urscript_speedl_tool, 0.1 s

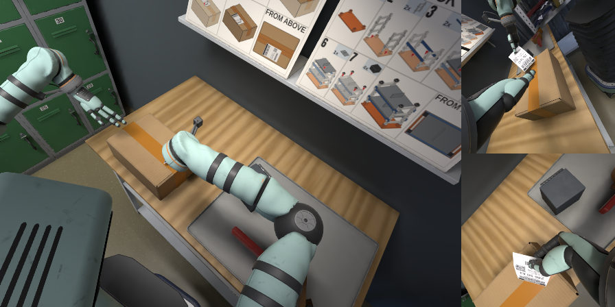R -67 605 434, -45 50 74, 61 78 -15, 0, tips 13 35 104, 17 41 105, 6 43 104. L -365 630 541, -1 100 0, -96 -1 27, 24, tips 47 -87 63, 22 -119 84, 3 -129 86. Base. Camera 793, 9 82 57, 99 -11 0

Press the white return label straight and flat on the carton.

speedl(in_tool([-0.112, -0.092, 0.082, -0.16, 0.52, 0.43]), a=5) # right
rq_move(255) # right
set_thumb([0.000, 0.000, 0.000]) # right
set_index([0.000, 0.000, 0.000]) # right
set_middle([0.000, 0.000, 0.000]) # right
speedl(in_tool([0.000, 0.000, 0.000, 0.00, 0.00, 0.00]), a=5) # left
rq_move(179) # left
set_thumb([0.000, 0.000, 0.000]) # left
set_index([0.000, 0.000, 0.000]) # left
set_middle([0.000, 0.000, 0.000]) # left
set_base([0.000, 0.000, 0.00])
